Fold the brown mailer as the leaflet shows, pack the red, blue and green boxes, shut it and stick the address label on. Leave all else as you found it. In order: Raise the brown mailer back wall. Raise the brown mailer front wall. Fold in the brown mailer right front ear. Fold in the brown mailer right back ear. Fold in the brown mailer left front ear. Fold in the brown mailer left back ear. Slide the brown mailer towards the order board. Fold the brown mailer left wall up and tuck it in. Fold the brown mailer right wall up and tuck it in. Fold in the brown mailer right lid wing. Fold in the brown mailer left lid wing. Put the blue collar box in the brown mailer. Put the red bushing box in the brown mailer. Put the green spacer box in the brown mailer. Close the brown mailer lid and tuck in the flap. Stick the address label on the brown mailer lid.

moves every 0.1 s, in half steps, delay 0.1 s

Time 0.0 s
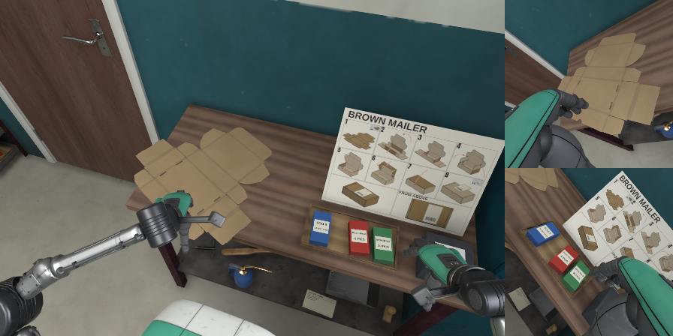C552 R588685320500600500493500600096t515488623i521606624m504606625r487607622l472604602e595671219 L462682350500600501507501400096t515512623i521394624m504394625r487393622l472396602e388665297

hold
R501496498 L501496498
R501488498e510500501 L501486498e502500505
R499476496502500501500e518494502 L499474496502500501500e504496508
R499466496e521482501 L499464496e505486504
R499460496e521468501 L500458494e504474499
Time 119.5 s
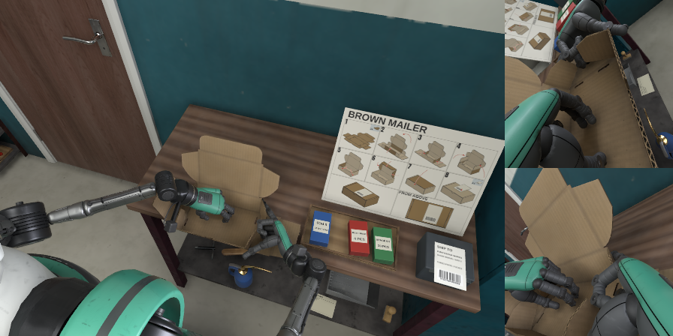C552 R497728371404522519518495598096t514470614i520538568m504653603r490540566l480539559e504684273 L472733385503598518400502501040t516480624i523426625m507423626r490460566l479460559e368681349

Rm506502497 Lt495517500
Rt500502501m501501498 Lt495517500i502491501
Rt501511506m496499501
Rt502518509m496496505 Lt500505500
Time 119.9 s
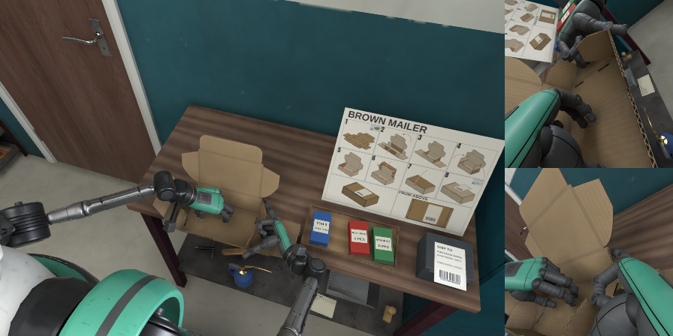C552 R497728371404523519518495598096t513471615i520538568m509655600r490540566l480539559e504684273 L471733385504598518400504502055t510493625i524423625m507423626r490460566l479460559e368681349

Rm494489511 Lt502502500i500493501
Rt501511504m494489511 Lt503500500
Rt501514504m494488511 Lt504498500
Rt501516504m496488511 Lt505496500
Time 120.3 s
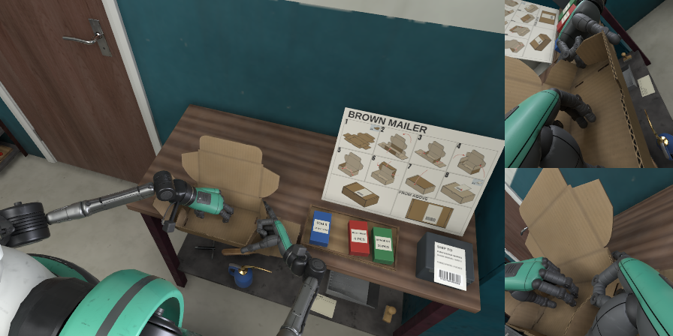C552 R497728371404522519518495598094t516486622i520538568m502651604r490540566l480539559e504684273 L471733385504598518400504502055t510493625i524423625m507423626r490460566l479460559e367681349

Rt499514504m499489510 Lt506494500
Rt498508502 Lt506492500
R489514500t497501500 Lt507491500
Rt496494497m501494506 Lt507490500
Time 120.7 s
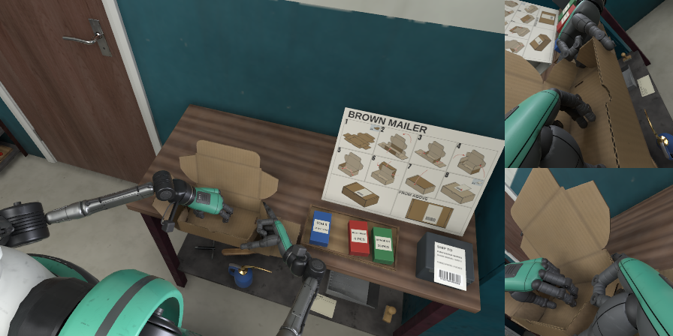C552 R497728371404522519518495598081t515496625i520538568m501647608r490540566l480539559e504685273 L471733385504598518400504502054t511492624i524421625m507423626r490460566l479460559e367681349

Lt507489500
Rt496490496m500494505 Lt507489499i499495501
Rt498496499m499492507 Lt507488499i499496501
Rt500500501m499491507 Lt507489499
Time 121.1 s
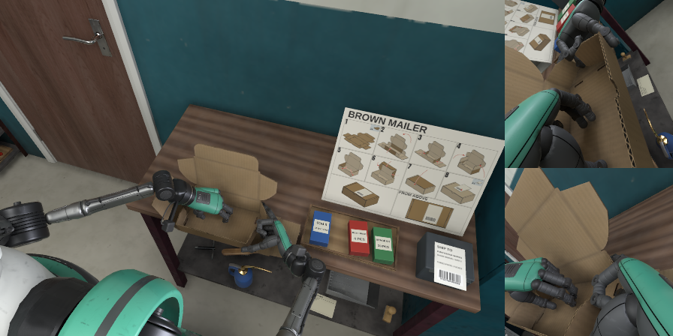C552 R497728371405522519519495598090t511487622i520538568m501646609r490540566l480539559e504685273 L471733385504598518400504503049t514487624i524421625m507423626r490460566l479460559e367681349

Lt506490500i499496501
Rt501506502m499493506 Li499497501
Rt501508502
Rt501510502 Lt504494500
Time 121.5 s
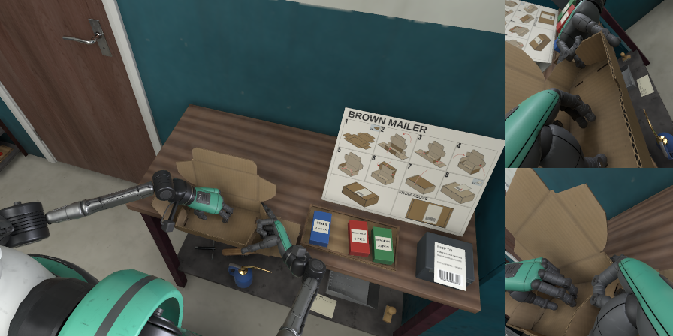C552 R497728371404522519518495598088t511488622i520538568m500644610r490540566l480539559e504685273 L471733385504598518400503503044t517482624i524421626m507423626r490460566l479460559e367681349

Rt502510503m500494505
Rt501504501 Lt502497500i500497500
Rt501504501
Lt501500501
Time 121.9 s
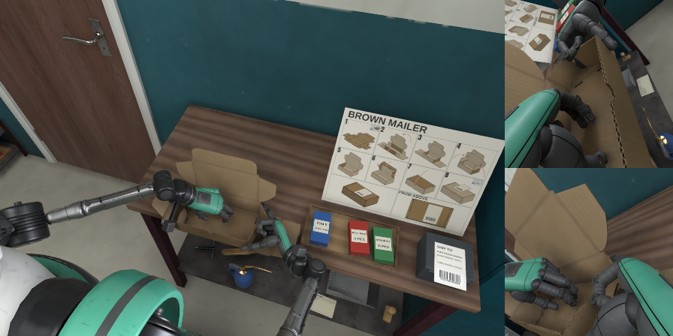C552 R497728371404522519518495598083t512493624i520538568m500645610r490540566l480539559e504685273 L471733385503598518400503502041t518479624i523422626m507423626r490460566l479460559e367681349

Lt500501501i500498501
L494526506t500502501
L494512506t499502501
L492486506t499503501i500498500
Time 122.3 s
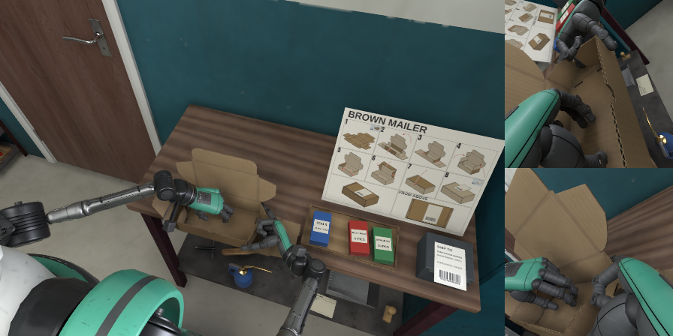C552 R497728371404522519518495598083t512494624i520538568m500644611r490540566l480539559e503685273 L471733385503598518400503502041t518479624i523422626m507423626r490460566l479460559e368681349

L493450502t498504501
R492512499 L492416499t498503500i500501500
L481402500498502499500i500502500
L463408504495508496500t499501499
